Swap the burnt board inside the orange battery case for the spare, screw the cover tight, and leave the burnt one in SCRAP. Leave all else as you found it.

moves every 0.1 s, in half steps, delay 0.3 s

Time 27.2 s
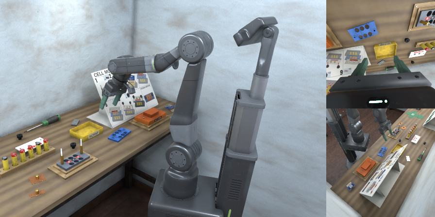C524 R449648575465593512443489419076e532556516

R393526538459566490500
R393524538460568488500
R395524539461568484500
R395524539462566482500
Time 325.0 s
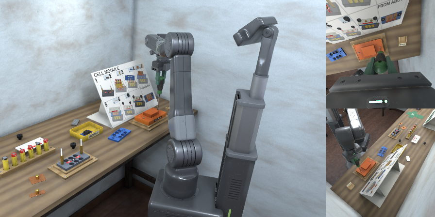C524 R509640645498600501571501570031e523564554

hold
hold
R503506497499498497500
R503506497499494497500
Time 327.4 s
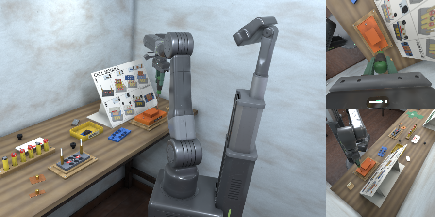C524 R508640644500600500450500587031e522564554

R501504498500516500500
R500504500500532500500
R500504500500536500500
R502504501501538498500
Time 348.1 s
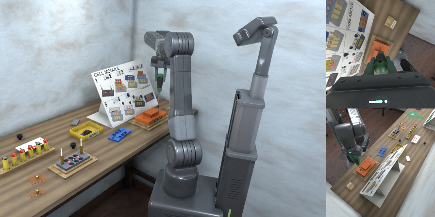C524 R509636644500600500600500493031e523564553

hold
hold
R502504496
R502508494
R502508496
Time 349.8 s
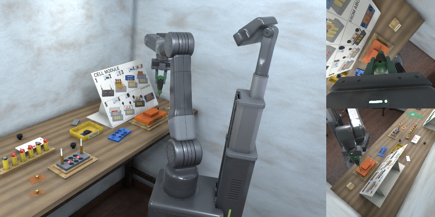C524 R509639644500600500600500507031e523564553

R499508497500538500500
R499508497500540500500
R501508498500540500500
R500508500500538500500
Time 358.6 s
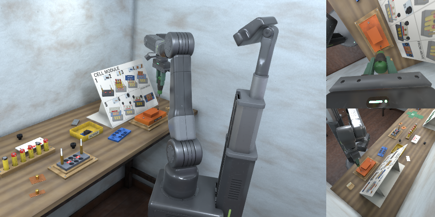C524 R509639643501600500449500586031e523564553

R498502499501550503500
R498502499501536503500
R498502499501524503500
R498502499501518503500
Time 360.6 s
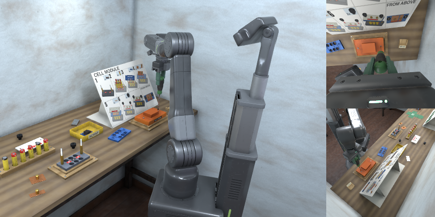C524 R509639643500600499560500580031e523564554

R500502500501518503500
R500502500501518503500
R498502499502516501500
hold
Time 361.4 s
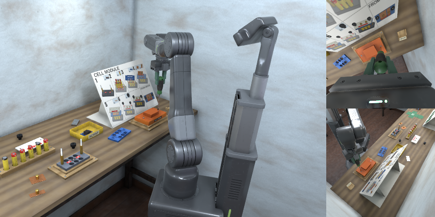C524 R509639643500600500583500556031e522564553

R500486496501454503500
R502492496500410500500
R503498499501392498500
R501500498503390499500
R502498496502390501500
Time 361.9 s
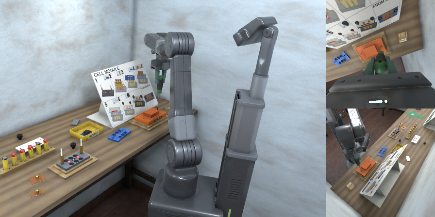C524 R508638643499600500573501568031e523564553

R502496496500388500500
R503498499500388500500
R501498498500390500500
R501498498500390500500
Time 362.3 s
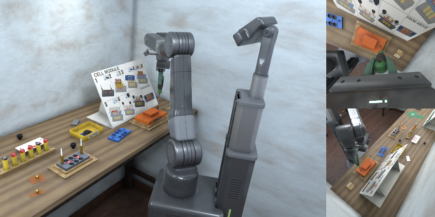C524 R509638643500600500498500600031e523564552

R500498500500388500500
R500498500500388500500
R501498498500388500500
R501500498503390499500
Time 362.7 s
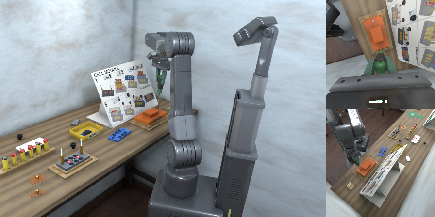C524 R509638643499600500423500564031e523564553

R500500500502390501500
R500498500500388500500
R500498500500388500500
R499498497500388500500
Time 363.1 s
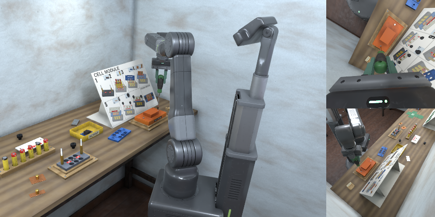C524 R509638643500600500400500494031e523564553

R499498497502388501500
R498498499502390501500
R499498497501390498500
R499498497501388498500
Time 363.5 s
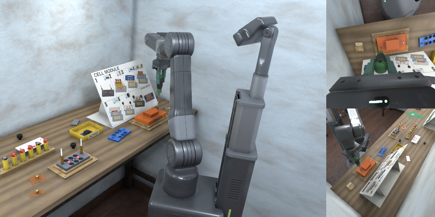C524 R509638644500600499448499415031e523564553

R499500497502396501500
R501508498502436501500
R501514498500480500500
R501510498500504500500
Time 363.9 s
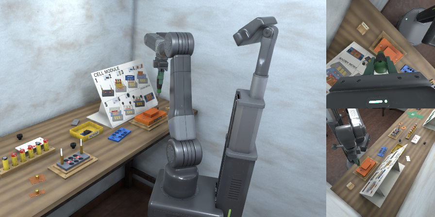C524 R509638644500600500520500402031e523564553

R499504497500514500500
hold
R499504497500504500500
R501504498
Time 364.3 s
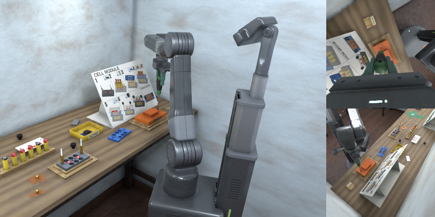C524 R509639644500600500554500416031e523564553

hold
R500504500500506500500
R499504497500530500500
R501504498500556500500
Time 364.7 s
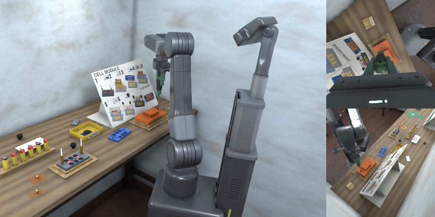C524 R509639643500600500550500414031e523564553

R501506498500566500500
R501506498500568500500
R501506498500568500500
R501506498500568500500
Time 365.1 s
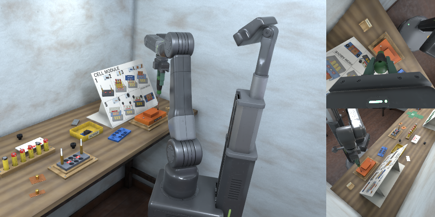C524 R509639644500600500531500405031e523564553

R499506497500570500500
R499506497500570500500
R499506497500568500500
R501506498500568500500
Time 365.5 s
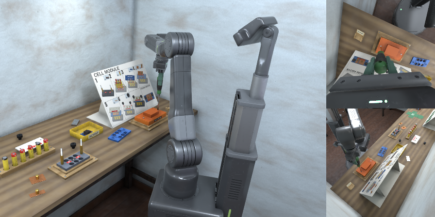C524 R509639644500600500480500402031e523564554

R499506497500570500500
R499506497500570500500
R499506497500568500500
R499506497502568501500
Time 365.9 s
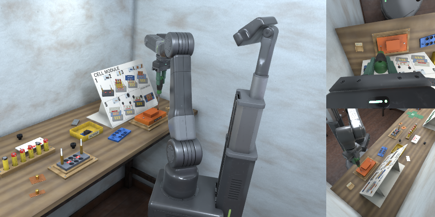C524 R509639644500600500434500424031e523564554

R500506496502568501500
R499506497500568500500
R499506497500570500500
R499506497500570500500
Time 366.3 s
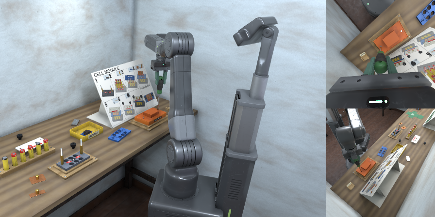C524 R509639643500600500406500467031e523564553

R499506497502568501500
R499506497500568500500
R499506497500570500500
R499506497500570500500
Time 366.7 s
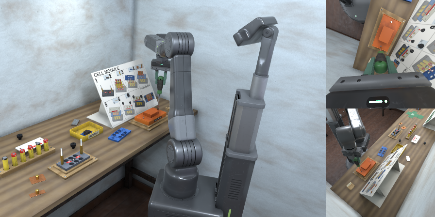C524 R509639643500600500402500518031e523564553

R499506497502570501500
R499506497500566500500
R501506498500552500500
R501506498500536500500
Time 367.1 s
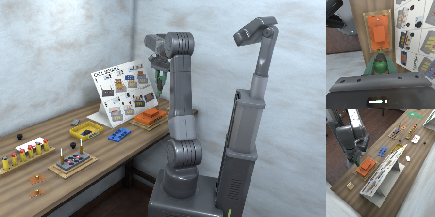C524 R509640643500600500423500564031e523564553

R499498497500500500500
hold
hold
hold
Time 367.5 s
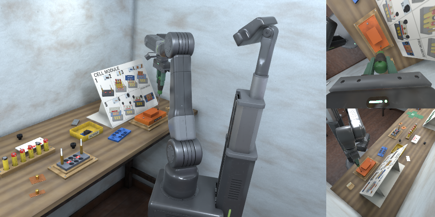C524 R509640643500600500451500587031e523564553

R501498498
hold
R501502498500510500500
R501504498500526500500
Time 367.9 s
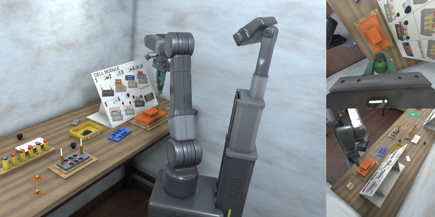C524 R509639643500600500447500585031e523564553

R501506498500534500500
R501506498500536500500
R501506498500532500500
R499506497500524500500
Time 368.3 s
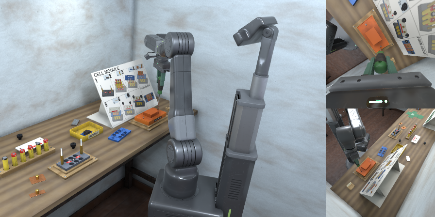C524 R509640643500600500457500590031e523564553

R499506497500518500500
R501498498500496500500
hold
hold
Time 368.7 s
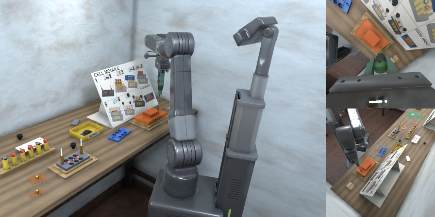C524 R509640643500600500475500597031e523564553

hold
R499498497
R499500497500504500500
R499502497501520498500
R499506497501536498500
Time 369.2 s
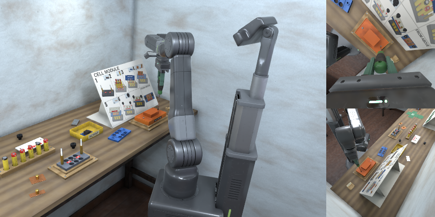C524 R509639643499600500472500596031e523564553

R498506499502542501500
R498506499502546501500
R498506499500548500500
R498506499500544500500
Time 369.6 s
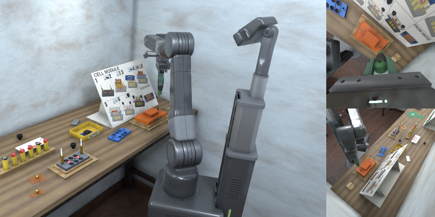C524 R509640643500600500488500599031e523564553

R501506498502528501500
R501506498502510501500
R501506498502498501500
R500506500500492500500
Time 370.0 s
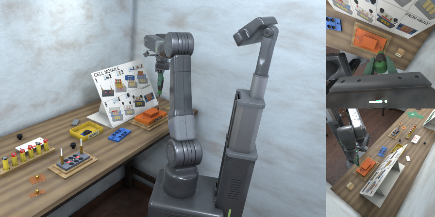C524 R509640643501600500517500599031e522564553

R500504500500492500500
R501500498
R501496498
R499492497
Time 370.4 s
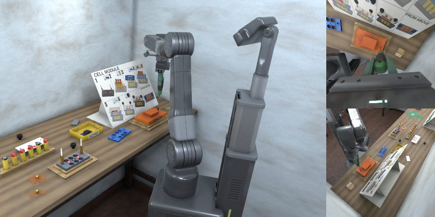C524 R509640643500600500514500599031e523564553

R499486497
R501484498
hold
hold
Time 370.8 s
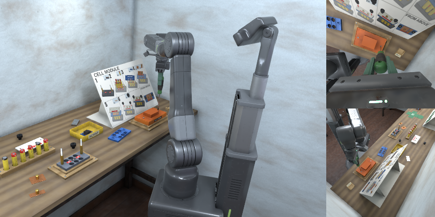C524 R509639643500600500514500599031e523564553

R499498497
R499492497
R496484494500498500500
R483480484499496502500
R467480469497492503500
